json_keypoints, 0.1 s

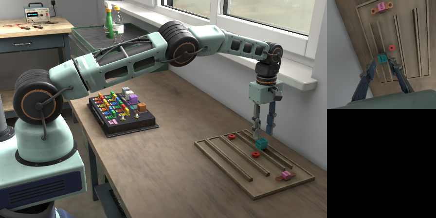R 742 11 90, 7 -2 -100, -100 0 -7, 43. Base. Camera -15 -785 645, 39 82 -41, 91 -42 0
{"arm": {"points": [732.9, 12.8, 209.5, 773.2, 10.7, 92.2, 710.6, 10.8, 87.5]}, "base": [0.0, 0.0, 0.000]}

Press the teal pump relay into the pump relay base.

{"arm": {"points": [732.9, 14.2, 208.7, 773.5, 11.9, 91.5, 711.0, 12.0, 86.7]}, "base": [0.0, 0.1, 0.000]}
